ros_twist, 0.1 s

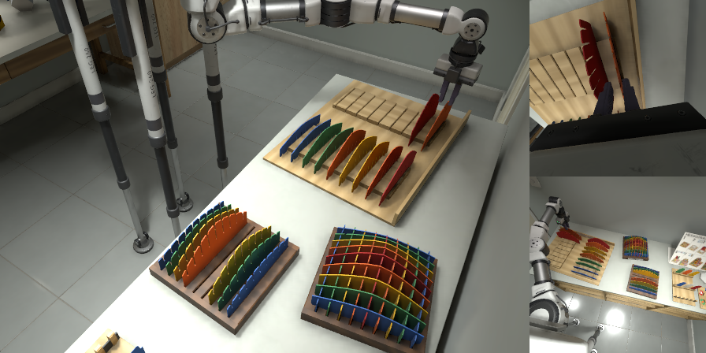R 892 273 960, 1 0 -100, 99 -11 1, 18. Base. Camera 965 -888 1631, -37 62 -69, 85 52 1

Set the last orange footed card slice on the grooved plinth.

twist: {linear: {x: -0.004, y: 0.007, z: -0.032}, angular: {x: 0.00, y: 0.00, z: 0.00}}
gripper: {position: 0.018}
cmd_vel: {linear: {x: 0.000, y: 0.000}, angular: {z: 0.00}}
